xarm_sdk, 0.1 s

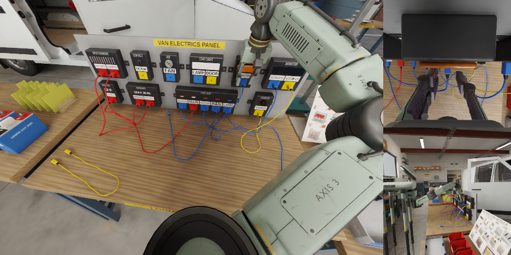R 805 -124 252, 26 1 -96, 1 -100 -1, 36. Base. Head 8 46. Camera 236 12 530, 69 10 -72, 15 -99 0
arm.set_servo_cartesian([805.5, -124.3, 252.4, -179.7, -15.2, 0.6])
arm.set_gripper_position(255)
base.move(0.0, 0.0, 0.0)
head.move(8.4, 46.0)

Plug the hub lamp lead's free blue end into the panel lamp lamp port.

arm.set_servo_cartesian([773.5, -127.6, 274.7, -179.6, -16.3, 5.9])
arm.set_gripper_position(260)
base.move(-0.1, 0.0, 0.0)
